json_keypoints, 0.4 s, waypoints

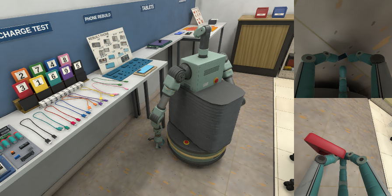R 99 -458 226, 20 -75 -63, -97 -25 0, 0, tips 0 -10 146, 5 3 145, -5 3 146. L 187 308 22, 0 0 -100, 98 19 0, 28, tips 0 22 133, 19 -11 132, -19 -11 133. Base. Camera -753 874 1310, 75 -39 -54, -50 -86 -8
{"right": {"points": [75.1, -367.2, 300.8, 108.6, -455.1, 225.6, 89.2, -460.1, 225.6], "thumb": [0.0, -10.2, 145.9], "index": [5.1, 3.1, 145.4], "middle": [-4.9, 3.1, 146.1]}, "left": {"points": [186.9, 308.7, 142.1, 210.4, 312.9, 22.1, 163.3, 303.9, 22.2], "thumb": [0.0, 22.2, 132.6], "index": [18.9, -10.8, 132.3], "middle": [-18.9, -11.1, 132.8]}, "base": [0.0, 0.0, 0.000]}

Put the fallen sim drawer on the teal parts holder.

{"right": {"points": [74.9, -367.1, 300.9, 120.0, -452.0, 225.9, 77.9, -463.1, 225.7], "thumb": [0.0, 11.5, 132.1], "index": [-20.7, -11.9, 123.5], "middle": [22.0, -12.9, 123.1]}, "left": {"points": [187.5, 309.0, 118.3, 211.0, 313.2, -1.7, 163.8, 304.3, -1.7], "thumb": [0.0, 22.5, 132.6], "index": [19.2, -10.8, 132.4], "middle": [-18.5, -10.6, 132.5]}}
